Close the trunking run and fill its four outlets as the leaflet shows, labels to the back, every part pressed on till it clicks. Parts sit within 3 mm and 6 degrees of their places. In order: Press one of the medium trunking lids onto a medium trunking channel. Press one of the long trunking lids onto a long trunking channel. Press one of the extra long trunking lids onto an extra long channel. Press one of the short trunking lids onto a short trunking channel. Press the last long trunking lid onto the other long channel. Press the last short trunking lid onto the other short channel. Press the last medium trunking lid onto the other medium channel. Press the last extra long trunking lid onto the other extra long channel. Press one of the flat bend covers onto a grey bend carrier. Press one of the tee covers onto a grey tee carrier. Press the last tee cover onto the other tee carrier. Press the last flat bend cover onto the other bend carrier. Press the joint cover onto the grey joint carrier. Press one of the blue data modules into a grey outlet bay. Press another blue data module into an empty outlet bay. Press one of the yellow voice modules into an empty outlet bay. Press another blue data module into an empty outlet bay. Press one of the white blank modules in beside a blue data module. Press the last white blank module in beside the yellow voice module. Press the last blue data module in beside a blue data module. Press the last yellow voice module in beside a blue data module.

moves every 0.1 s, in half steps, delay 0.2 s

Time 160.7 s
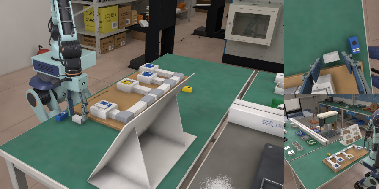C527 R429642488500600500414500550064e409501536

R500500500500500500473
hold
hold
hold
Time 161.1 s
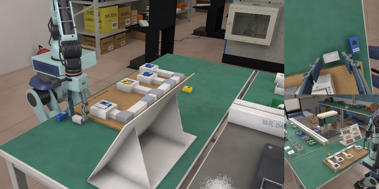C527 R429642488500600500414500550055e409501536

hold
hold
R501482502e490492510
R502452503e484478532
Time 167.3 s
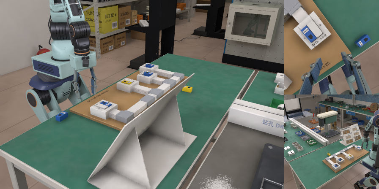C527 R428629510501600501426501433064e399490556

R430504422498460501500
R451514443498474501500
R471514466497486502500
R489508485
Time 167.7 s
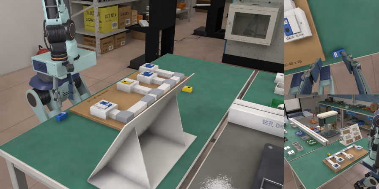C527 R412631495501600501451501413064e392493547

hold
hold
hold
R499526498
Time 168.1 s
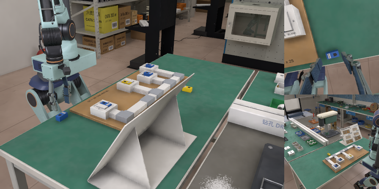C527 R411632493500600500452500412064e391494546

R497550495
R497552495
R499536498
R500518500
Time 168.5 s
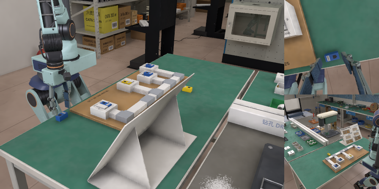C527 R410640492500600500452500412064e392497539

hold
hold
hold
R500500500500500500473
hold
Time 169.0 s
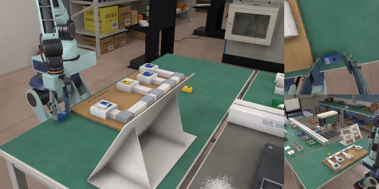C527 R410642492500600500452500412064e392498537

hold
hold
hold
hold
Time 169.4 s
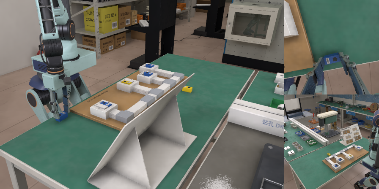C527 R410642492500600500452500412048e392498537

R503482501
R505448501e491478540
R525424511
R557420523
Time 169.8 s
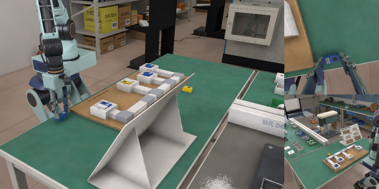C527 R411639492500600500452500412047e391496541

R592440535
R612470542
R623492545
R625500546
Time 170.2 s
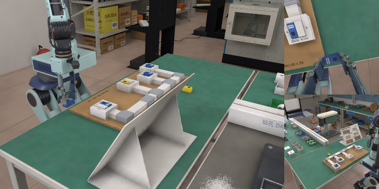C527 R425624498500600499452499412047e397491552

R626500550
R620502556
R617500564500512500500
R608500572500532500500
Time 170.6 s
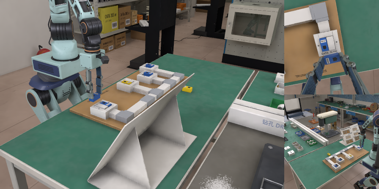C527 R452624508500600500452500412047e408493551

R601500583501550497500
R593500594501562497500e546504520
R582500603499570498500
R570500610499574498500
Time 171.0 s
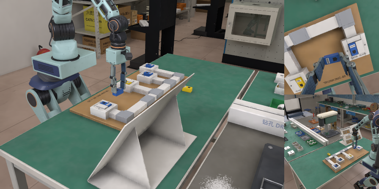C527 R475624525499600500430499429047e419494554

R560500618501578497500
R548500620501578497500
R541500624502580499500
R538500626500578500500
